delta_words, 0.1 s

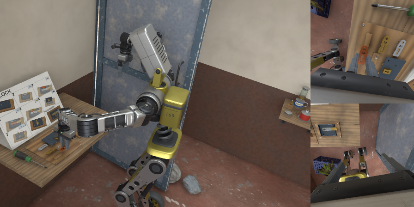R -74 853 1692, 0 100 0, 28 0 96, 110. L -326 1127 1270, -1 100 0, -88 -1 47, 21. Base. Camera 2005, 8 53 85, 99 -14 0

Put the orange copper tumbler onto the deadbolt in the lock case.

R right 0 L right 29 up 1 away 46 tipaway 0 close 21
